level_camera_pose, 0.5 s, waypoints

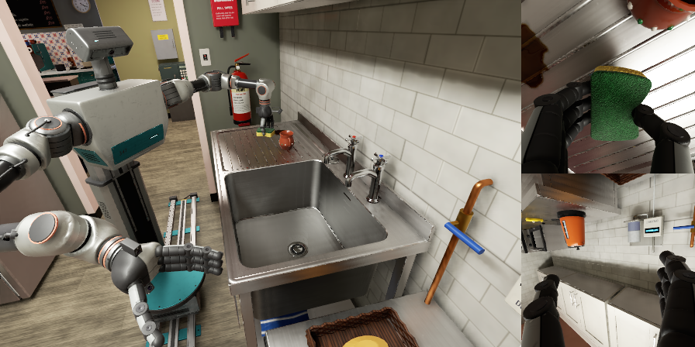R -142 383 268, 89 17 -43, 44 0 90, 126, tips 0 -76 145, 23 74 147, 0 74 147, -23 74 147. L 0 540 1407, -1 100 0, -36 -1 -93, 40, tips 0 34 145, 23 -23 147, 0 -23 147, -23 -23 147. Base. Camera 886, -3 51 86, 100 6 0
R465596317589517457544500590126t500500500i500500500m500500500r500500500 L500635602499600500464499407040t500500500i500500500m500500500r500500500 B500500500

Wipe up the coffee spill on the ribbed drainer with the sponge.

R465596317589518457544500590126t500499499 L513635616500600500502500400027t500495500i500503499m500503499r500502500
